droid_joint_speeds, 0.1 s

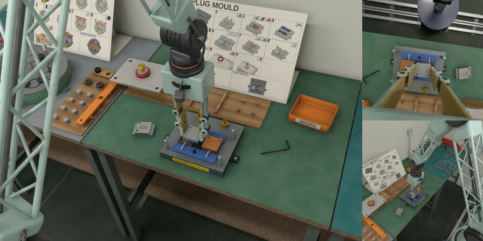R joints 10 28 128 1 24 -11, 594 -100 867, 0 0 -100, -1 100 0, 49. Torso joints 35. Base. Camera -55 -458 1672, 60 36 -72, 44 -90 -9

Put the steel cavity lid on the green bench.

[0.37, 0.03, -0.09, 0.01, 0.06, -0.38, 0.78, 0.000, 0.000, 0.000, 0.00]
